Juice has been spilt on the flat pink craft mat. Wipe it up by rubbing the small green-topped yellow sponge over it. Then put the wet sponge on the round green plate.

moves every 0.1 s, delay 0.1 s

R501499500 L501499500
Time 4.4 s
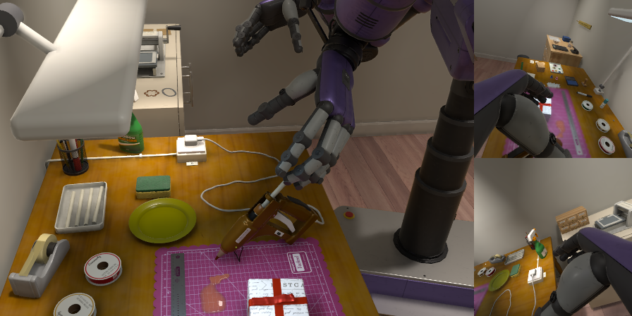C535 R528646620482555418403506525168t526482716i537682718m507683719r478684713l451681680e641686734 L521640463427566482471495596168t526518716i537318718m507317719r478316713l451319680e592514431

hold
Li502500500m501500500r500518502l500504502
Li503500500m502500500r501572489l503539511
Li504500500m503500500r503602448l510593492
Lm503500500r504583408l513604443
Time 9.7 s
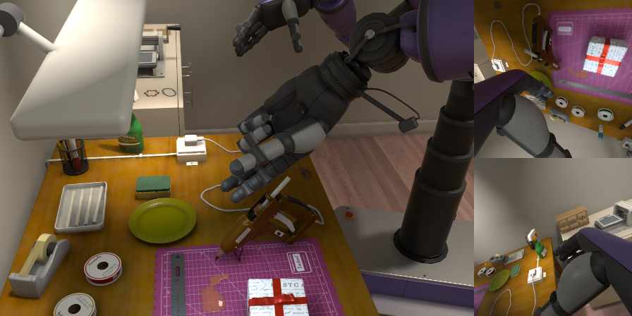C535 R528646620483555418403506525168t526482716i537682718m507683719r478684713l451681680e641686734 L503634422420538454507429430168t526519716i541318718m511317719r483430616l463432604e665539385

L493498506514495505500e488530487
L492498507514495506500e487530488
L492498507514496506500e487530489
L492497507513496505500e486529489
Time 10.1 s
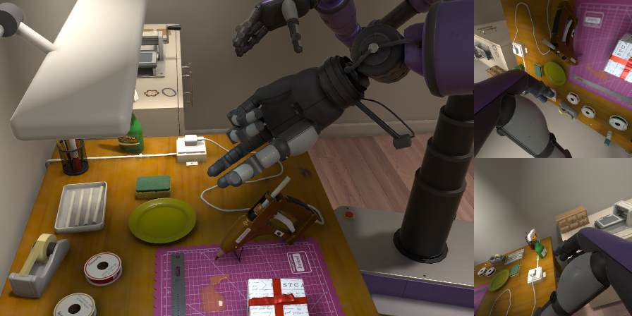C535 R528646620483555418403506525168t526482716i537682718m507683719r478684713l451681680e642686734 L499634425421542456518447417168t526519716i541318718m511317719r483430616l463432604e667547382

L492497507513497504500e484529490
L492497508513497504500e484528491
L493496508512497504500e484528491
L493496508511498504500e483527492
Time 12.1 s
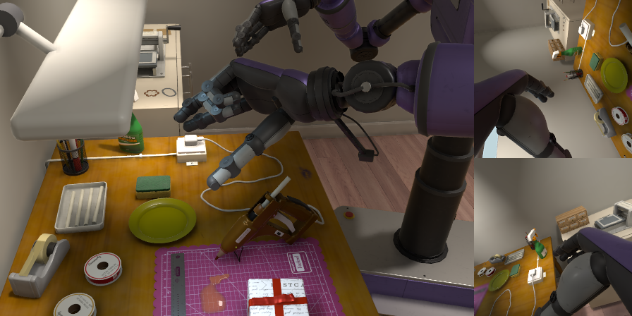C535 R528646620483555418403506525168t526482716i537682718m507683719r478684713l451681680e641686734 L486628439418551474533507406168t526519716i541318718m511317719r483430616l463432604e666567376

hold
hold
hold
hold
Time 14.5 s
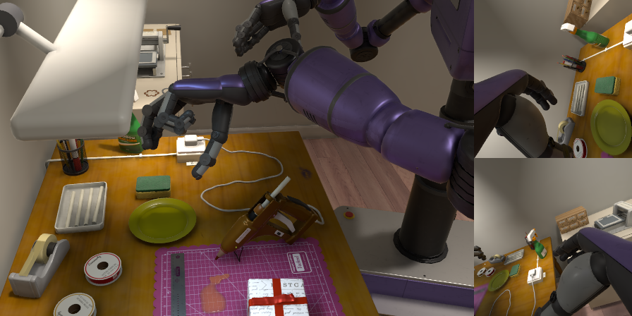C535 R528646620482555418403506525168t526482716i537682718m507683719r478684713l451681680e641686734 L464664484461583461588522458111t527487718i541350720m511350719r483430615l463432604e597608394

L483524533508487496500t500497500i500501500m500501500r500500499
L484524533509487496500t500501500i500499500m500499500r500500501
L484525533509487496500
L484525533508488496500
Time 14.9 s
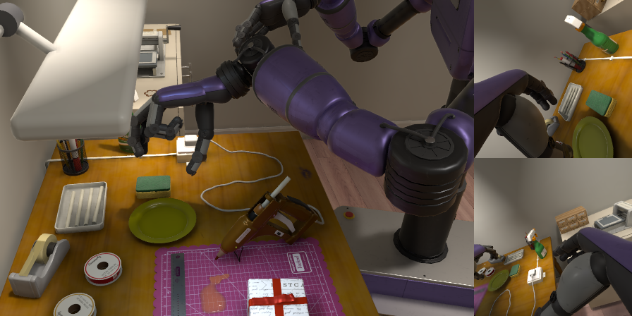C535 R528646620482555418403506525168t526482716i537682718m507683719r478684713l451681680e641686734 L458674497474590466596520478111t526487718i541349720m511349719r483430616l463432604e579618410

L484525533508488496500
L484525532509487496500e467521547
L486523529508488497500e471518545
L488520525506490498500
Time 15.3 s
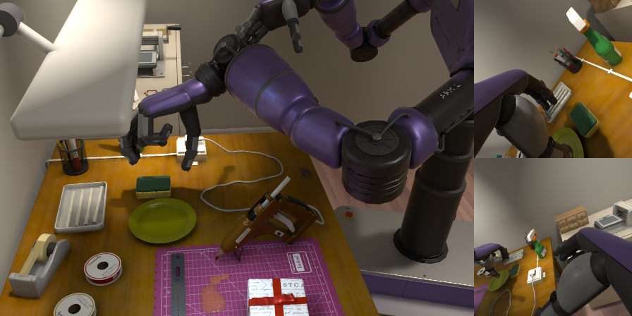C535 R528646620482555418403506525168t526482716i537682718m507683719r478684713l451681680e641686734 L451686512489596475599512502112t526487718i541349720m511349719r483430616l463432604e566625427

L492514519505493499500
L496509512504496500500
L499504506502498501500
L501502502
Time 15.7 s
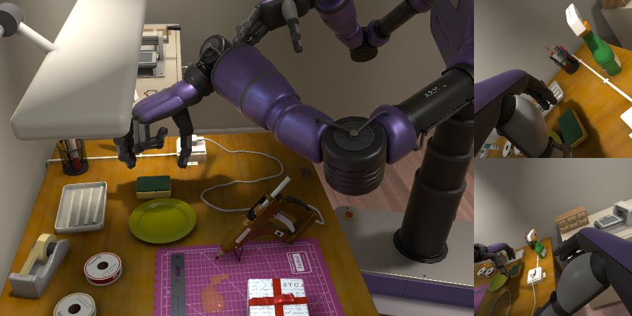C535 R528646620483555418403506525168t526482716i537682718m507683719r478684713l451681680e641686734 L449690517492597478599510510112t526487718i541349720m511349719r483430616l463432604e562629435

hold
hold
L499504497
L496509495
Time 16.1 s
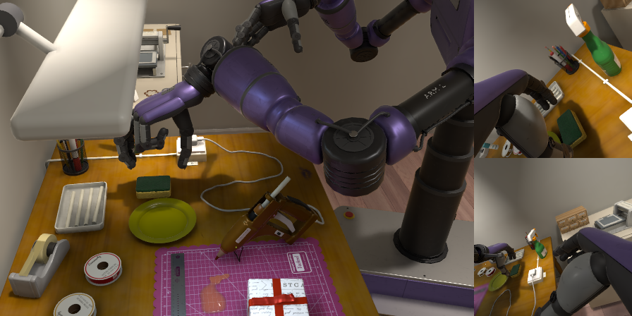C535 R528646620483555418403506525168t526482716i537682718m507683719r478684713l451681680e641686734 L448692516492597478599510509112t526487718i541349720m511349719r483430616l463432604e563629435

L495518493
L495524493
L496527494e500511508
L498524496
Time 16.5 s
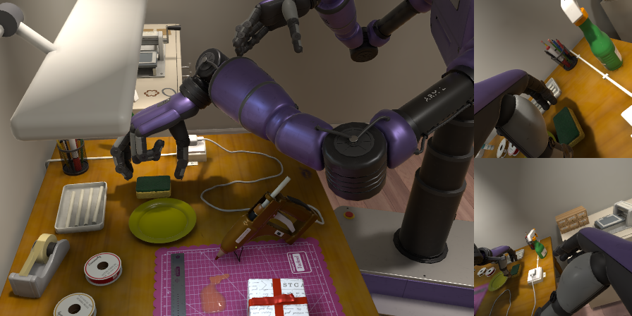C535 R528646620482555418403506525168t526482716i537682718m507683719r478684713l451681680e641686734 L445702514493597478599510509112t526487718i541349720m511349719r483430616l463432604e564633435

L499517498
L501513499
hold
L502501500
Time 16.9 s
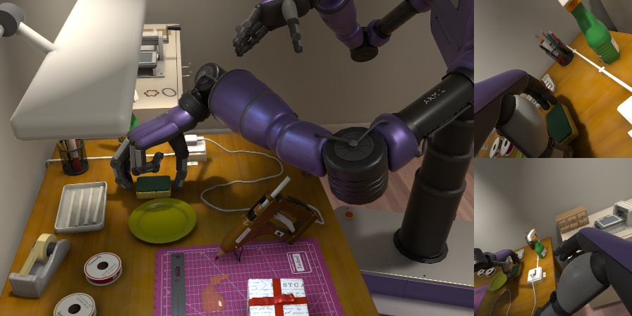C535 R528646620483555418403506525168t526482716i537682718m507683719r478684713l451681680e642686734 L445707513492597478599510509112t526487718i541349720m511349719r483430616l463432604e565635435

L501498500
hold
hold
hold
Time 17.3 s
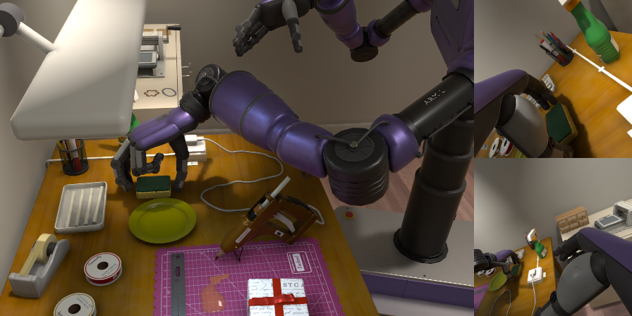C535 R528646620483555418403506525168t526482716i537682718m507683719r478684713l451681680e642686734 L445707513492597478599511509112t526487718i541349720m511349719r483430616l463432604e565635435

Lt500493500i500507500m500508500
Lt500489500i500511500m500512500
Lt500490500i500510500m500512500
Lt500492500i500504500m500505500
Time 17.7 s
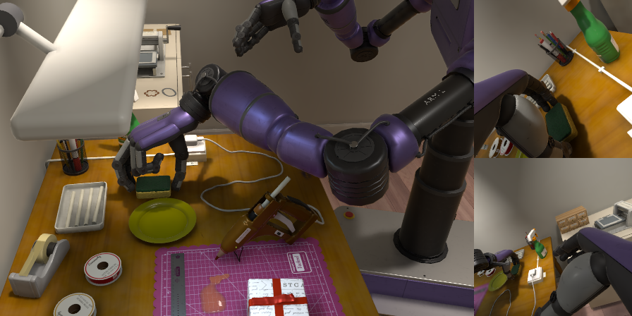C535 R528646620483555418403506525168t526482716i537682718m507683719r478684713l451681680e642686734 L445707513492597478599511509093t527478718i541359720m511360719r483430616l463432604e565635435

Lt500498500i500505500m500503500
Lt500498500
Lt500501500i500500499m500501500
Lt500487499i500505499m500507499r500500497l501499498
